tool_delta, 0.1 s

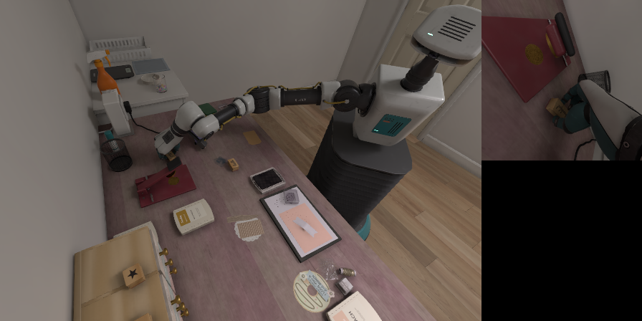R -253 615 621, -18 90 39, -77 12 -63, 12, tips 15 28 125, 15 67 125, 6 43 73, -10 40 64, -21 39 58. Camera 635, 4 71 70, 100 -5 0

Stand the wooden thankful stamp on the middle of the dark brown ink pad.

R495500489500500500488t500508498i501492498m500500497r500500497l500500499
